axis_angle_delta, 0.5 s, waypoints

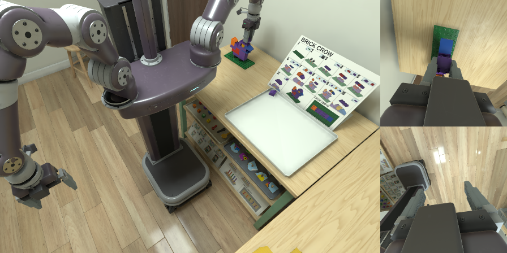R 237 -498 236, 0 0 -100, 0 -100 0, 94. L -139 654 164, 0 -1 -100, 8 -100 1, 31. Base. Camera 654 -273 866, -51 32 -80, 55 83 -2

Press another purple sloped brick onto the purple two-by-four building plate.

right position: 0.0 0.0 0.0
left position: 0.1 -0.1 -1.2; gripper: 0.0
base: 0.0 0.0 0.0
